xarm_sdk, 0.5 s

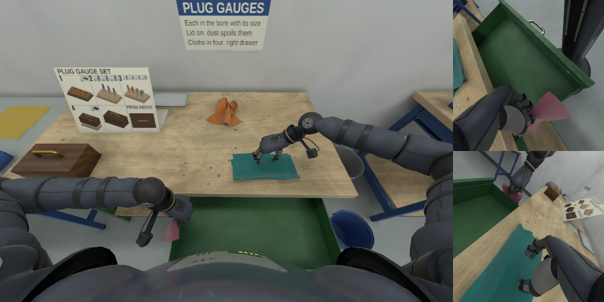R 464 -166 952, 0 1 -100, -4 100 1, 49, tips 15 15 125, 24 79 126, 7 79 126, -10 40 66, -21 39 60. L 245 186 902, 0 44 -90, 2 90 44, 0, tips 17 -41 123, 23 -57 125, 8 -55 124, -10 -43 56, -22 -42 51. Base. Head 0 54. Camera 123 0 1493, 58 0 -81, 0 -100 0
right.set_servo_cartesian([463.9, -166.5, 951.9, 179.4, 0.2, -177.7])
right.set_gripper_position(432)
right.move_thumb(14.7, 14.9, 124.5)
right.move_index(23.9, 78.7, 125.6)
right.move_middle(6.5, 78.8, 125.7)
right.move_ring(-9.8, 39.8, 66.0)
right.move_little(-21.1, 38.7, 60.0)
left.set_servo_cartesian([245.0, 186.1, 901.6, 153.7, -0.3, 179.1])
left.set_gripper_position(0)
left.move_thumb(17.4, -41.5, 123.0)
left.move_index(22.7, -57.1, 125.4)
left.move_middle(7.6, -55.1, 124.1)
left.move_ring(-10.4, -42.7, 55.7)
left.move_little(-22.0, -42.1, 51.0)
base.move(0.0, 0.0, 0.0)
head.move(0.1, 54.4)

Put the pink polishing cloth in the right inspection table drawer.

right.set_servo_cartesian([463.8, -166.4, 952.0, 179.4, 0.1, -177.7])
right.set_gripper_position(434)
right.move_thumb(14.8, 14.9, 124.5)
right.move_index(23.9, 78.1, 125.7)
right.move_middle(6.5, 78.0, 125.7)
right.move_ring(-9.8, 39.9, 65.5)
right.move_little(-20.8, 38.7, 60.0)
left.set_servo_cartesian([244.3, 149.2, 873.2, 148.6, -0.2, 178.8])
left.set_gripper_position(4)
left.move_thumb(18.9, -66.1, 111.1)
left.move_index(20.8, -43.0, 119.2)
left.move_middle(5.3, -44.8, 118.6)
left.move_ring(-10.7, -42.5, 55.6)
left.move_little(-21.6, -42.0, 50.9)
base.move(0.2, 0.0, 0.0)
